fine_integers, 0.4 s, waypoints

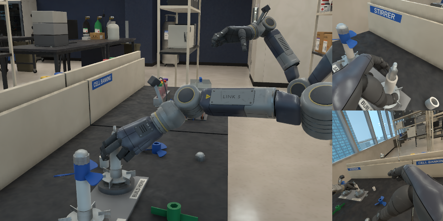R 535 -88 365, -2 85 -52, 94 19 27, 96, tips 15 -12 123, 21 106 124, 4 106 125, -13 107 122, -28 104 102. L 678 486 113, 65 -20 -73, -31 -95 -2, 53, tips 15 -13 124, 24 -81 126, 6 -81 125, -10 -40 64, -21 -39 60. Base. Camera 226 1157 438, 40 -88 -26, -91 -42 1
53536,-8768,36539,-13303,-19103,-10470,9600,1492,-1201,12307,2112,10563,12425,394,10631,12533,-1256,10666,12164,-2815,10435,10224,67835,48578,11295,27995,-4581,11020,5333,1497,-1263,12427,2398,-8113,12562,609,-8079,12493,-954,-4004,6446,-2150,-3905,5958,0,0,0

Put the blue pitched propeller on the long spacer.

53534,-8770,36541,-13293,-19099,-10479,9600,1492,-1200,12307,2112,10562,12425,393,10631,12533,-1256,10666,12164,-2815,10434,10224,67299,48759,12140,27995,-4580,11019,5352,1507,-1287,12410,2395,-8182,12478,605,-8087,12489,-954,-4008,6523,-2131,-3909,5981,-1,1,0
